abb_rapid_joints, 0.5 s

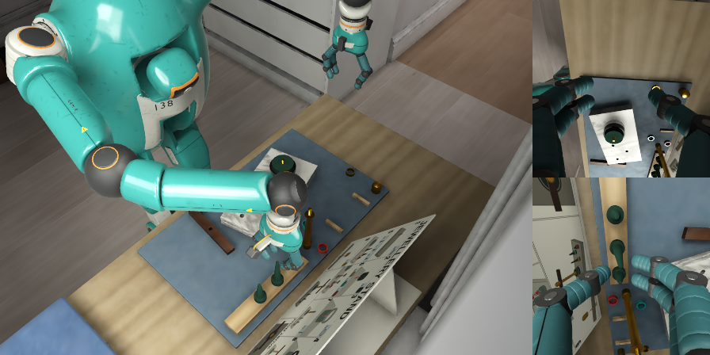R joints 88 32 -64 55 83 -93 -140, 585 -122 130, -9 0 -100, -100 0 9, 22, tips 0 -20 145, 12 19 146, -12 19 146. L joints 88 92 -73 118 -80 83 46, 399 336 222, 0 0 -100, 100 1 0, 59, tips 0 39 145, 12 -38 146, -12 -38 147. Torso joints 468. Base. Camera 915 -479 980, -45 45 -77, 73 69 -2
T_ROB_R: MoveAbsJ [88.4,31.9,-64.4,54.7,82.9,-93.4,-140.5], vmax, fine, tool0;
T_ROB_R: g_MoveTo 22.2;
T_ROB_R: Set_thumb [0.0,-20.3,145.5];
T_ROB_R: Set_index [11.5,19.2,146.3];
T_ROB_R: Set_middle [-11.5,18.7,146.1];
T_ROB_L: MoveAbsJ [88.2,92.2,-73.4,117.7,-79.6,83.0,46.1], vmax, fine, tool0;
T_ROB_L: g_MoveTo 59.3;
T_ROB_L: Set_thumb [0.0,38.8,145.1];
T_ROB_L: Set_index [11.5,-37.6,146.4];
T_ROB_L: Set_middle [-11.5,-37.7,146.6];
Set_torso [468.2];
Set_base [0.0,0.0,0.0];

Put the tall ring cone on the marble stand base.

T_ROB_R: MoveAbsJ [86.0,29.8,-65.9,51.8,81.7,-89.7,-141.9], vmax, fine, tool0;
T_ROB_R: g_MoveTo 22.6;
T_ROB_R: Set_thumb [0.0,-20.2,145.7];
T_ROB_R: Set_index [11.5,19.2,146.2];
T_ROB_R: Set_middle [-11.5,18.9,146.2];
T_ROB_L: MoveAbsJ [88.1,92.2,-73.4,117.7,-79.7,83.0,46.1], vmax, fine, tool0;
T_ROB_L: g_MoveTo 60.1;
T_ROB_L: Set_thumb [0.0,38.5,145.1];
T_ROB_L: Set_index [11.5,-37.8,146.4];
T_ROB_L: Set_middle [-11.5,-38.6,146.6];
